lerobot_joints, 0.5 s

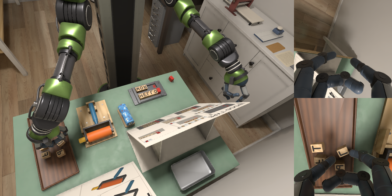R joints 26 3 79 -35 -62 -114, 445 -454 55, -1 3 -100, -17 98 3, 7, tips 0 -24 145, 12 21 147, -12 -22 98. L joints 7 -8 95 -26 -20 -148, 570 300 146, 48 9 -87, 82 30 48, 8, tips 0 24 146, 12 -23 147, -12 21 97. Torso joints 817. Base. Camera 726 -272 719, -44 30 -85, 40 91 12
{"right_j1.pos": 25.7, "right_j2.pos": 3.3, "right_j3.pos": 78.6, "right_j4.pos": -35.0, "right_j5.pos": -62.3, "right_j6.pos": -114.3, "right_grip.pos": 6, "right_thumb_x.pos": 0.0, "right_thumb_y.pos": -24.5, "right_thumb_z.pos": 145.4, "right_index_x.pos": 11.5, "right_index_y.pos": 21.4, "right_index_z.pos": 146.6, "right_middle_x.pos": -11.5, "right_middle_y.pos": -21.6, "right_middle_z.pos": 97.6, "left_j1.pos": 6.8, "left_j2.pos": -8.0, "left_j3.pos": 95.1, "left_j4.pos": -26.0, "left_j5.pos": -20.2, "left_j6.pos": -147.8, "left_grip.pos": 6, "left_thumb_x.pos": 0.0, "left_thumb_y.pos": 24.4, "left_thumb_z.pos": 145.8, "left_index_x.pos": 11.5, "left_index_y.pos": -22.5, "left_index_z.pos": 146.7, "left_middle_x.pos": -11.5, "left_middle_y.pos": 21.4, "left_middle_z.pos": 97.3, "t1.pos": 816.8, "forward.pos": 0.0, "left.pos": 0.0, "turn_left.pos": 0.0}

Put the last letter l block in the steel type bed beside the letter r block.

{"right_j1.pos": 25.5, "right_j2.pos": 4.0, "right_j3.pos": 75.0, "right_j4.pos": -35.9, "right_j5.pos": -60.1, "right_j6.pos": -112.3, "right_grip.pos": 6, "right_thumb_x.pos": 0.0, "right_thumb_y.pos": -24.4, "right_thumb_z.pos": 145.7, "right_index_x.pos": 11.5, "right_index_y.pos": 21.9, "right_index_z.pos": 146.6, "right_middle_x.pos": -11.5, "right_middle_y.pos": -21.5, "right_middle_z.pos": 97.9, "left_j1.pos": 6.8, "left_j2.pos": -7.9, "left_j3.pos": 95.1, "left_j4.pos": -26.1, "left_j5.pos": -20.2, "left_j6.pos": -147.8, "left_grip.pos": 6, "left_thumb_x.pos": 0.0, "left_thumb_y.pos": 24.7, "left_thumb_z.pos": 145.9, "left_index_x.pos": 11.5, "left_index_y.pos": -22.3, "left_index_z.pos": 146.5, "left_middle_x.pos": -11.5, "left_middle_y.pos": 21.3, "left_middle_z.pos": 97.3, "t1.pos": 816.8, "forward.pos": 0.0, "left.pos": 0.0, "turn_left.pos": 0.0}
